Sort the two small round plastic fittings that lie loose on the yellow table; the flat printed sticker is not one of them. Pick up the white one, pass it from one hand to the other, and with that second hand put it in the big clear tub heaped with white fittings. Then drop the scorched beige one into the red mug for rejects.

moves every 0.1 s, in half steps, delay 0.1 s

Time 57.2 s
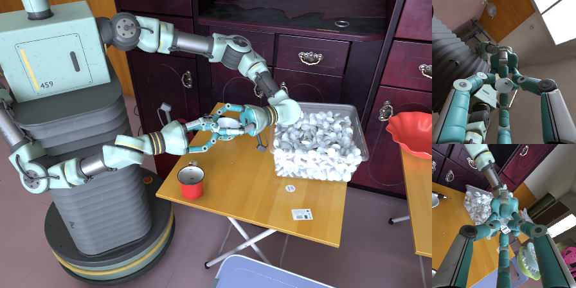C540 R491646443589509545545480413016t500485647i514508646m486508646e372664420 L496646445411491456545479413033t500523647i522488647m478487646e510625524

Lt500499500i496502500m501501500
Li498501500m499500500
Lt500495498i496502498m504503498
Lt500491496i492504496m509505496
Lt500491497
Li494504497
hold
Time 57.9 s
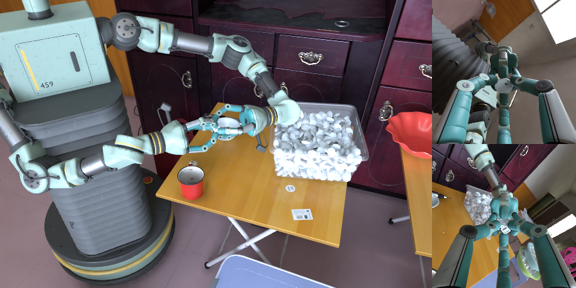C540 R491646443589509545546480413016t500485647i514508646m486507646e372664420 L496646445411491456545478413028t500521647i518489646m479488646e510625524

R496496500 Lt500493497
hold
hold
hold
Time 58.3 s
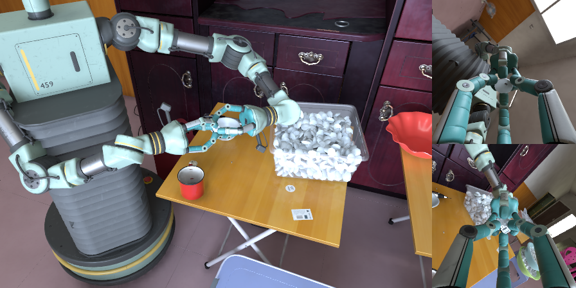C540 R491646443589509545545480413016t500485647i514508646m486507646e372664420 L496646445411491456545478413028t500520647i519489646m479488646e510625524

R496496500502502500500t500506498i495497498m505497498
Rt500499500i499500500m500501500e500496494
Rt500498500i501501500m498502500
Rt500497500i502502500m497503500 L502498504
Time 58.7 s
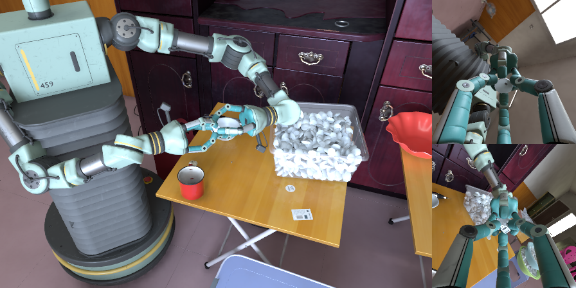C540 R491646442589509544545480413018t500483647i515508647m485506646e372664419 L496646445411491456545478413028t500520647i519490646m480488646e510625524

R494496500t500496500i503502500m497503500 L518500515502498498500
R488496498t500492500i507504500m494505501e495494484 L539502527504498498500
R484496495t500488500i510506500m490507501 L563504542510496494500i492503497m508506497
R482494495m492506500 L578506555514496488500
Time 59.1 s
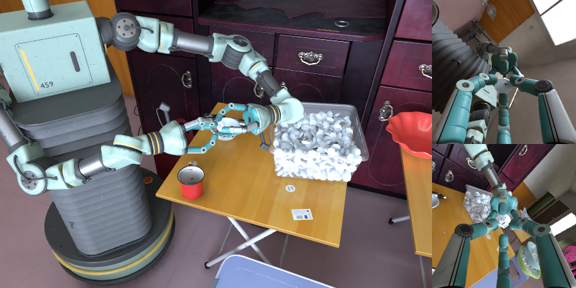C540 R490646442589509544545481413033t500475647i521512647m479512647e370663417 L502647448411493455546480413028t500520646i519489646m480487646e510625524

R480494493 L586506563519494477500
R478494493498500500500 L586506567521494469500
R476494491t500499499 L576504565523492463500t500492497i491505496m510507495
R476494491 L564502558523492461500i490506496m511507495
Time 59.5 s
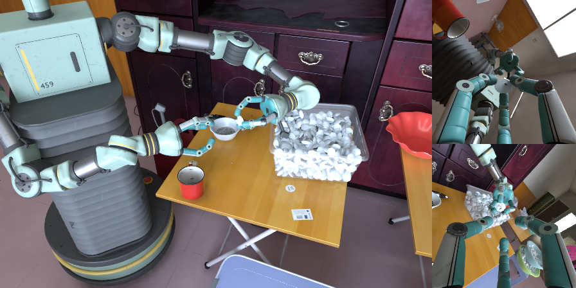C540 R487645440589509544545480413045t500469647i526515647m474515647e368664415 L517650459413512452546483413028t500520646i518489646m479488646e511620524

R474494489 L554500550521492459500t500491497m512508495
R474492489 L547500544519492457500t500494498i493504497m508506497
R472494487 L541502541519494457500
R472494487 L537502539519494457500t500496499i496503499m505502499
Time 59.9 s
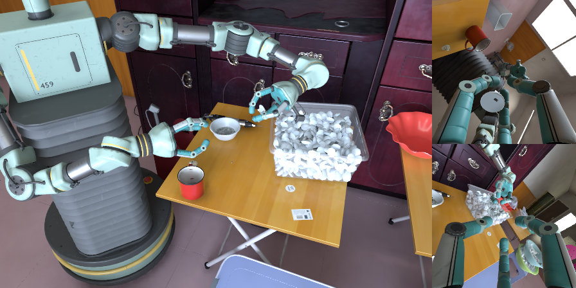C540 R483645438590509544545480413046t500469646i526515647m474515647e364664413 L526651467422539451546483413013t500514645i512493644m487493644e512612530

R470492485 L535502535519494457500t500496499i496503499m504501499
R474492487 L527500529515494462500t500500502i502499503m499499503
R482494491 Lt500500502i501499503m498499503
L504498508504498490500t500499502i501500503m499500503
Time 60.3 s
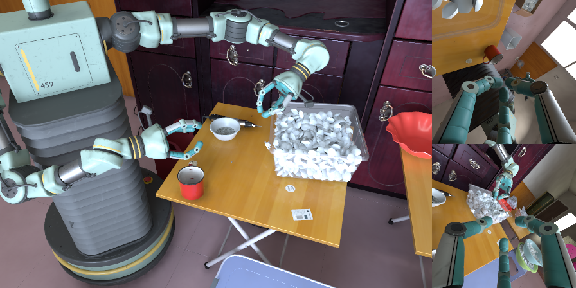C540 R479644436590509544545480413046t500469646i526515647m474515647e361664411 L532653472434559453545481413011t500513646i512493646m487493646e511605536

Lt500497501i498501501m502501501
Lt500496500i496502500m504502500
Lt500495500i495503500m504502500
Lt500495500m504502500
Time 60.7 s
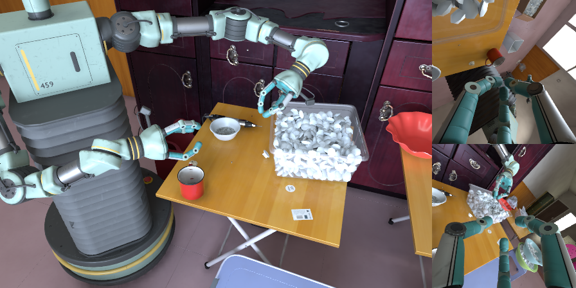C540 R479644436589509544545480413046t500469646i526515647m474515647e360664410 L533653472435560454545481413004t500508646i509495647m490494647e511605536

Lt500496500i495503500m504502500
Lm505503500
hold
Lt500494498i494504496m505503497
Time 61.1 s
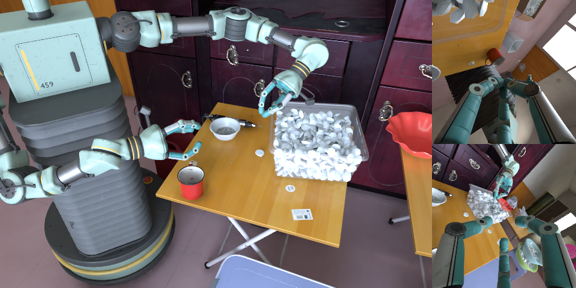C540 R479644436589509544545480413046t500469646i526515647m474515647e360664410 L532653472435560454545481413000t500507648i507496648m492495648e511605536

Lt500494497i493504496m505503496
R482494491 L492498502500506496500t500498498i497502497m502501497
R463490479 L488498504500514492500t500511499i508496499m492496499
R437486460 L482500503498522488500t500521500i518490499m483491500
R420482447 L478500503499530484500t500522500i519489500m482490501
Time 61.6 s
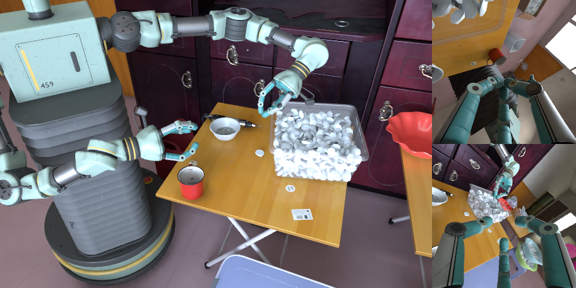C540 R474643433589509544545480413046t500469646i526515647m474515647e356665408 L531653473434562458539480410015t500516647i513492646m487492646e511605535

R408478441 L474504505499536480500t500515500
R408478443e421494465 L474504507501540478500m493496500
R416480449e431494472 L472506507501542478500
R431484458e443496480 L474508507501544478500
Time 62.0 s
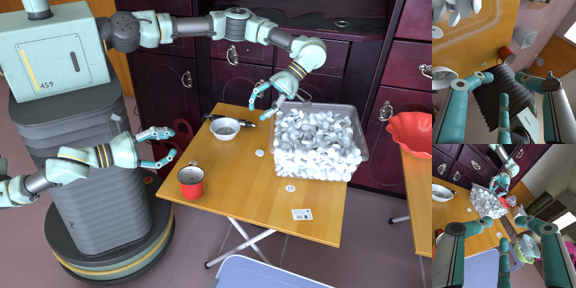C540 R459640423590509543544480413046t500469646i526515647m474515647e342664402 L528654474434570472515477404045t500531647i526484647m474485647e511605534

R453488472 L474510507499544478500
R474492485 L476512507499544476500
L476512507499544476500
L478514509499544476500
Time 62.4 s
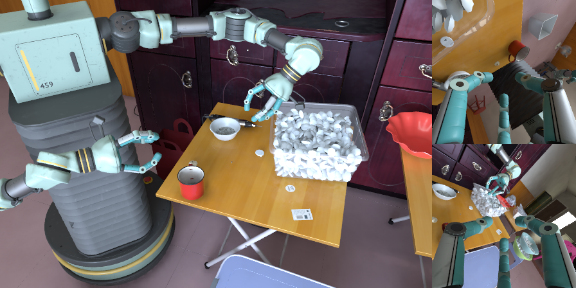C540 R453639419589509544545480413046t500469646i526515647m474515647e337663400 L524657475439578489487476404046t500531647i527484647m473484647e512605534

L478514509499542478500
L478516509499542478500
L480516509499542478500
L482518509501544478500
